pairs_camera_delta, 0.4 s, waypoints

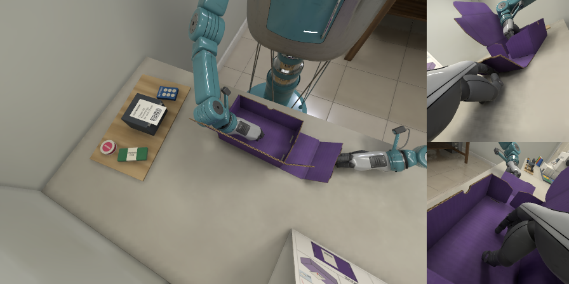R 134 -34 690, 25 8 96, 86 43 -26, 29, tips 16 15 124, 16 74 125, 6 44 72. L 415 65 658, -37 13 92, 91 -13 38, 0, tips 33 -78 95, 29 -110 121, 5 -40 64. Base. Camera 657, -10 -37 -93

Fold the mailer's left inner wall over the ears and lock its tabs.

R: position x=+0 y=+1 z=+12 rotation rx=+0.6 ry=-0.1 rz=+0.1 grip=+3 thumb thumb_x=-1 thumb_y=-1 thumb_z=+1 index index_x=-1 index_y=+6 index_z=+1 middle middle_x=+0 middle_y=+0 middle_z=+1 | L: position x=-21 y=-8 z=+10 rotation rx=+1.6 ry=-2.5 rz=+0.7 thumb thumb_x=+0 thumb_y=-1 thumb_z=+0 index index_x=+0 index_y=-1 index_z=+0 middle middle_x=+0 middle_y=+0 middle_z=+0 | base forward=+0 left=+0 turn_left=+0.0
